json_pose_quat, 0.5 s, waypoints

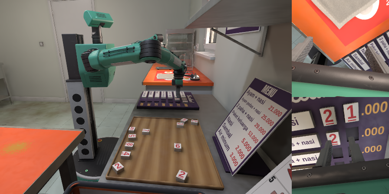R 623 -159 67, 0 0 -100, -10 -100 0, 34. L 520 242 254, 0 -1 -100, 56 -83 0, 110. Base. Camera 376 -1247 424, 2 95 -32, 100 -2 -2
{"right": {"position": [0.623, -0.159, 0.067], "rotation": [0.001, -0.999, 0.049, 0.000], "gripper": 0.034}, "left": {"position": [0.520, 0.242, 0.254], "rotation": [0.003, 0.956, 0.293, -0.003], "gripper": 0.110}, "base": [0.000, 0.000, 0.000]}

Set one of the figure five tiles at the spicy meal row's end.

{"right": {"position": [0.607, -0.349, 0.071], "rotation": [-0.002, -0.979, -0.205, 0.000]}, "left": {"position": [0.520, 0.241, 0.254], "rotation": [0.002, 0.956, 0.293, -0.003]}}
